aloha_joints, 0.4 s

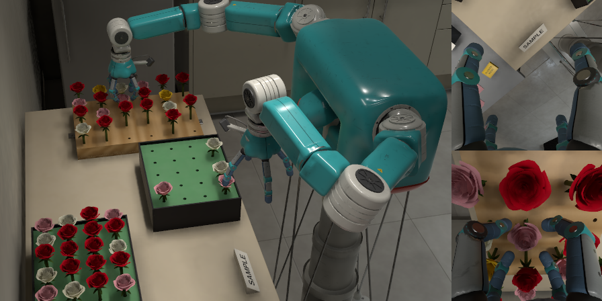R joints 60 61 -59 52 86 -83 -40, 544 -518 76, 0 1 -100, 74 67 1, 54, tips 0 -34 123, 33 0 123, 0 34 124, -33 0 123. L joints 86 68 -55 123 -69 101 -13, 350 228 305, 0 0 -100, 0 -100 0, 126, tips 0 73 123, 73 0 123, 0 -73 123, -73 0 123. Torso joints 512. Base. Camera 752 1315 1259, -23 -76 -61, -96 26 3
[1.503, 1.194, -0.958, 2.148, -1.210, 1.765, -0.233, 1.00, 0.000, 0.073, 0.123, 0.073, 0.000, 0.123, 0.000, -0.073, 0.123, -0.073, 0.000, 0.123, 1.047, 1.065, -1.033, 0.913, 1.496, -1.441, -0.704, 0.43, 0.000, -0.034, 0.123, 0.033, 0.000, 0.123, 0.000, 0.034, 0.124, -0.033, 0.000, 0.123, 0.512, 0.000, 0.000, 0.000]

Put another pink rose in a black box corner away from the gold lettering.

[1.504, 1.194, -0.957, 2.147, -1.209, 1.765, -0.233, 1.00, 0.000, 0.073, 0.123, 0.073, 0.000, 0.123, 0.000, -0.073, 0.123, -0.073, 0.000, 0.123, 1.029, 1.037, -1.049, 0.878, 1.492, -1.398, -0.717, 0.43, 0.000, -0.034, 0.123, 0.034, 0.000, 0.123, 0.000, 0.034, 0.123, -0.034, 0.000, 0.123, 0.512, 0.000, 0.000, 0.000]
